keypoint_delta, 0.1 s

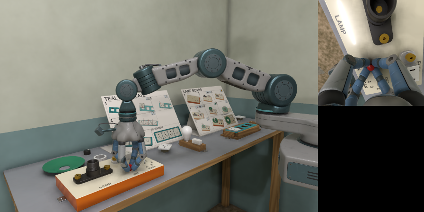R -108 317 719, 0 100 0, 33 0 94, 14, tips 0 -16 156, 16 0 156, 0 16 156, -16 0 156. Base. Camera 374, 0 15 99, 100 2 0

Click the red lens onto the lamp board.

R499510500506500512498500488t500515492i477500487m500475485r525500485 B500500500
